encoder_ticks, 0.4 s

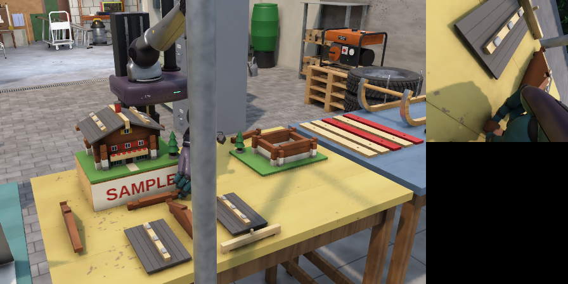R joints -16 59 -19 98 -53 14 55, 542 -80 23, -33 -41 -85, 94 -15 -29, 6, tips 15 32 124, 15 62 126, 6 44 68, -10 40 60, -21 40 54. Torso joints 791. Base. Camera 1502 -489 616, -81 44 -38, 48 88 0
1870,2720,1835,3165,1445,2208,2676,6,15,32,124,15,62,126,6,44,68,-10,40,60,-21,40,54,791,0,0,2048

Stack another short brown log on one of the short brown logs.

1791,2722,1827,3170,1456,2228,2732,0,16,42,121,16,54,123,6,44,65,-10,41,57,-21,41,52,792,0,0,2048
